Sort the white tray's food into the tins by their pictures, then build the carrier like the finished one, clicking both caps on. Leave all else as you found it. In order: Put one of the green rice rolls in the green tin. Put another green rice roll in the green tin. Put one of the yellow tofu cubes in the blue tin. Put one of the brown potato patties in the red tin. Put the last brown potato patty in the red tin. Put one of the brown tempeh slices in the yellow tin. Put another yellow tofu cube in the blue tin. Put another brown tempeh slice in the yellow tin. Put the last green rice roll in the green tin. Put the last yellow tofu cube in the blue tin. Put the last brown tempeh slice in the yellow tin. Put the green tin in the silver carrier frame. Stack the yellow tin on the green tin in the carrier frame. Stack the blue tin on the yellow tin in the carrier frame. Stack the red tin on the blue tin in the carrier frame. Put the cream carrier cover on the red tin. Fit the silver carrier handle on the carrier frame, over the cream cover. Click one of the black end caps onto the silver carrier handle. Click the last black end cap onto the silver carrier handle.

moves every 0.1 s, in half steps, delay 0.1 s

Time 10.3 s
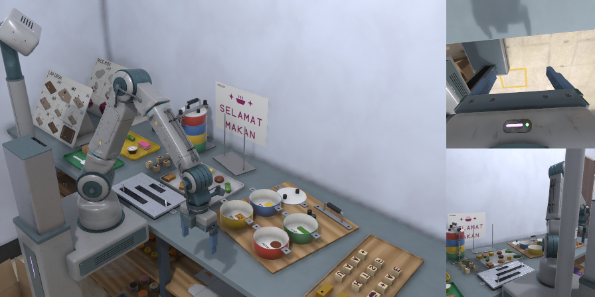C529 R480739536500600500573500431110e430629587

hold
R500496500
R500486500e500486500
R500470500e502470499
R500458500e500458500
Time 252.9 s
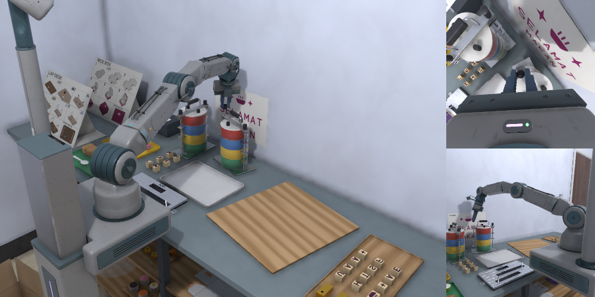C529 R502711735495595529599501517017e460651642

R500526500
R499522498
R500518500
R500512500
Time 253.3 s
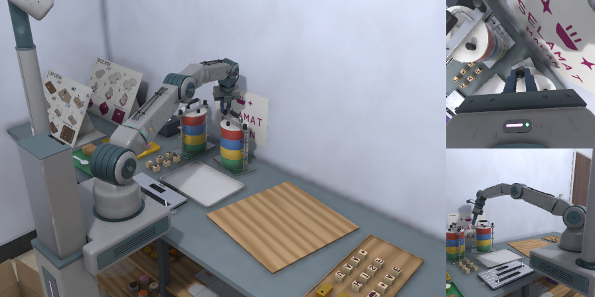C529 R502717735495595529599500517017e460653643

hold
hold
hold
R500506500
R501512502
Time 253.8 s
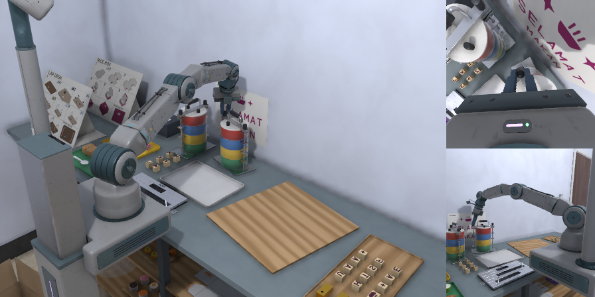C529 R502718735495595529599500517017e460653643

R501516502
R499520503
R499524503
R499528503
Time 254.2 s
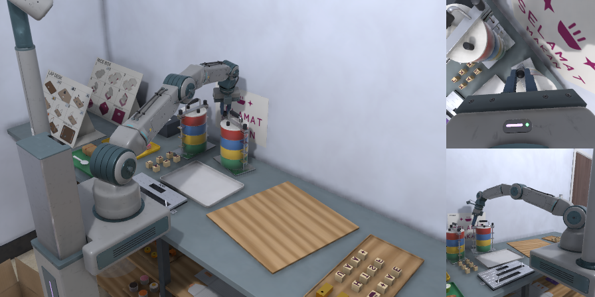C529 R502718735495595530599500517017e460653643

hold
hold
R501520502
R501512502
R501508502
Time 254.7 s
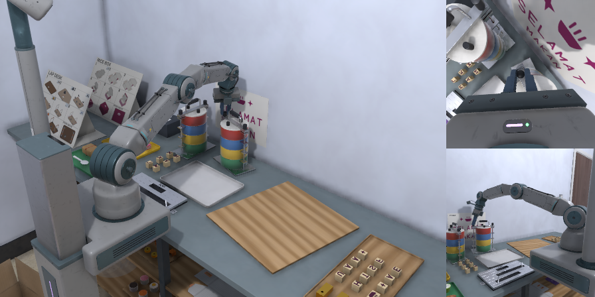C529 R502718735495595530599500517017e460653643

R500504500
hold
hold
R500502500500500500509
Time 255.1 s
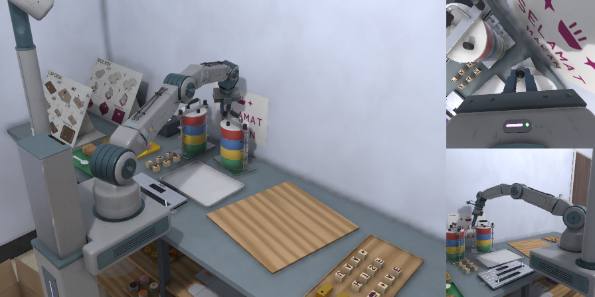C529 R502718735495595530599500517017e460653643

R500500500
R500496500
R500492500
R500490500500500500509
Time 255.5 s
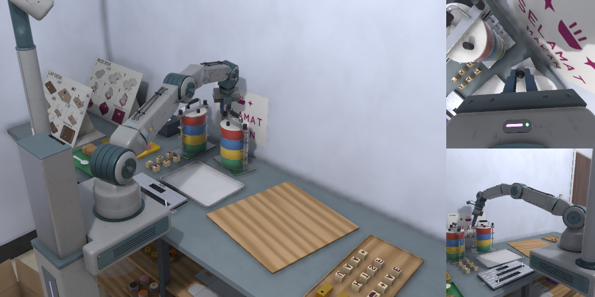C529 R502718735495595529599500517017e460652643

R500486500
R500488500500500500509
hold
hold
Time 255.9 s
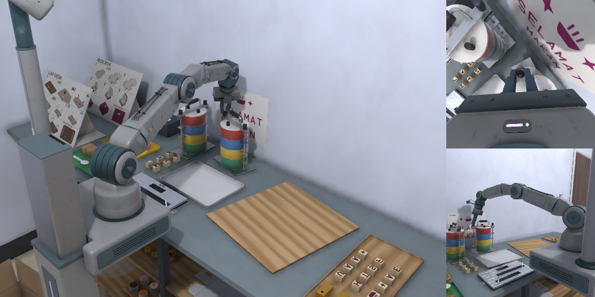C529 R502717735495596529599500517018e460653643

hold
hold
R500498500500500500522
hold
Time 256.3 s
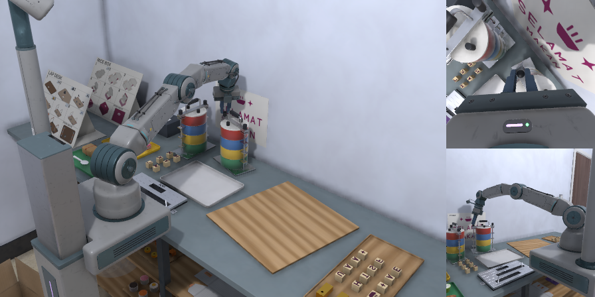C529 R502717735495596529599500517032e460653643

hold
hold
R499490498
R499466498
R497440493
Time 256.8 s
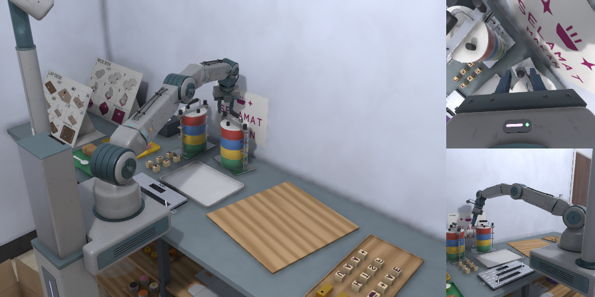C529 R502715735495596529599500517040e460652643

R491424480
R481426458
R468440436e460380448
R462456423
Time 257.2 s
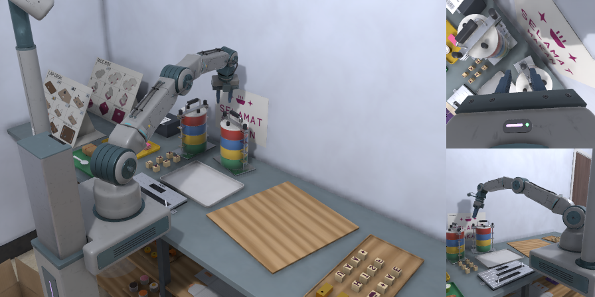C529 R500702731495596529599500517040e458641638

R460466424
R466474432
R475480446
R484486466
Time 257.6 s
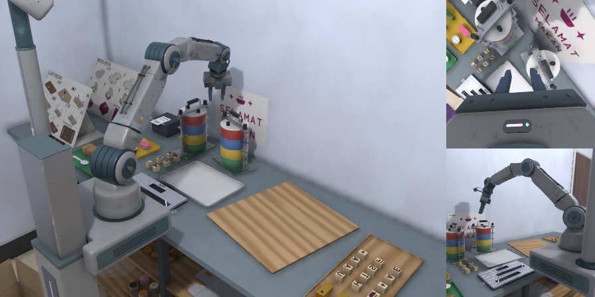C529 R492693715495595530599500517040e449619625

R493494486
hold
hold
hold
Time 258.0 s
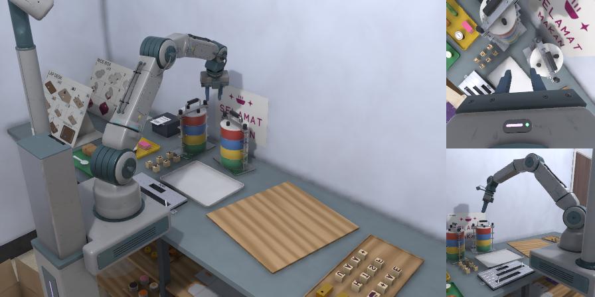C529 R490692711495596529599500517040e447614621

hold
hold
hold
hold
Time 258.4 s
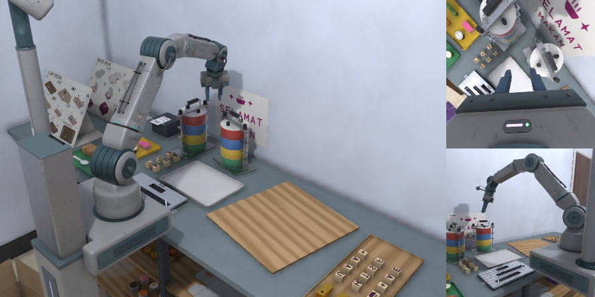C529 R490692711495596529599500517040e447614621

hold
hold
hold
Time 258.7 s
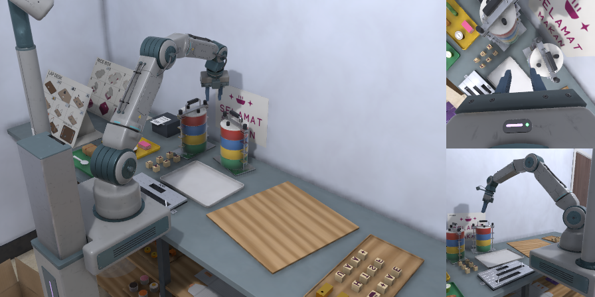C529 R490692711495596529599500517040e447614621

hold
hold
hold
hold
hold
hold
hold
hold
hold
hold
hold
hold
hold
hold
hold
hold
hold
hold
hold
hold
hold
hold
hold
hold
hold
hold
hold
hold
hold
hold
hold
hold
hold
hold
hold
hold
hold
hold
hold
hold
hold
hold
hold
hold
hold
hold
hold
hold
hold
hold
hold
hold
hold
R500500500
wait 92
done
